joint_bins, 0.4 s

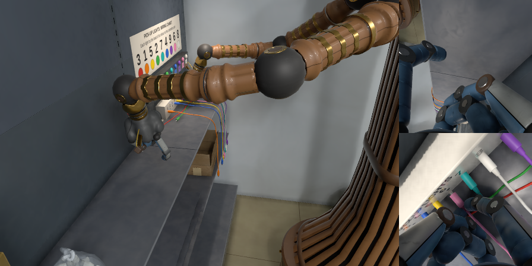R joints 42 53 -75 80 38 -74 -149, 874 -273 1023, 42 1 -91, -91 -1 -42, 0, tips 0 27 137, 11 0 178, 0 -24 93, -10 0 178. L joints 51 80 -97 66 106 -74 -111, 796 376 1104, 0 -40 -92, 53 78 -34, 0, tips 0 -29 136, 54 0 178, 0 22 86, -54 0 178. Torso joints 553. Base. Camera 399 1190 1641, 24 -84 -48, -97 -24 -5

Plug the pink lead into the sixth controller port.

125 130 130 123 130 130 127 0 128 128 128 128 128 128 128 128 128 128 128 128 128 128 128 128 128 128 128 0 128 128 128 128 128 128 128 128 128 128 128 128 128 128 128 128
